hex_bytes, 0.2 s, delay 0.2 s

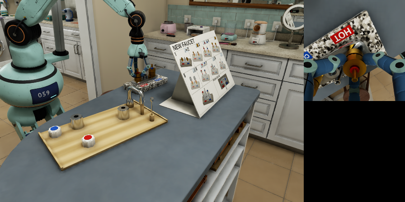R -68 373 1046, -1 100 0, -97 -1 24, 30, tips 0 -23 146, 20 12 146, -20 12 146. Camera 1292, 0 45 89, 100 0 0

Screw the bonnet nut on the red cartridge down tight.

7FD8018057F67F6D44E51800800800800800800800800800
